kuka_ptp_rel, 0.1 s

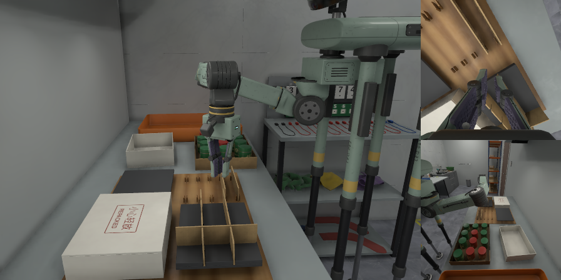R joints 12 107 -80 106 -71 94 40, 564 325 127, 0 0 -100, -84 55 0, 13. Torso joints 585. Base. Camera 620 1064 440, -4 -95 -30, -100 4 -1

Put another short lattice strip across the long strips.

PTP_REL {A1 2.14, A2 -0.50, A3 1.00, A4 1.98, A5 0.21, A6 0.49, A7 -3.83}
